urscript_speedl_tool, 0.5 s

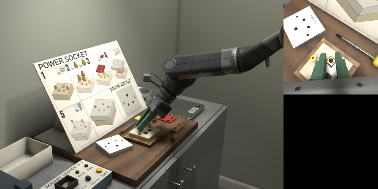R 1 483 959, -61 79 -10, -16 0 99, 17. Camera 550, 0 36 93, 100 -1 0

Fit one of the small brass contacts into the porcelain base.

speedl(in_tool([0.006, -0.009, -0.042, -0.04, -0.01, 0.06]), a=5)
rq_move(215)
